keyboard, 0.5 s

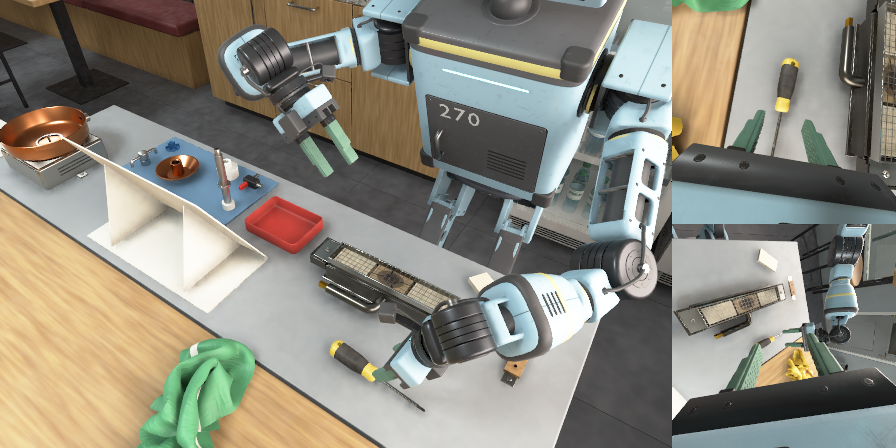R -3 469 680, 56 73 -39, 59 -68 -43, 61. L 85 721 449, -39 86 32, 62 -1 78, 52. Base. Camera 802, -1 67 74, 100 1 0

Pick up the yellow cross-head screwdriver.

L> a22 f52 w15
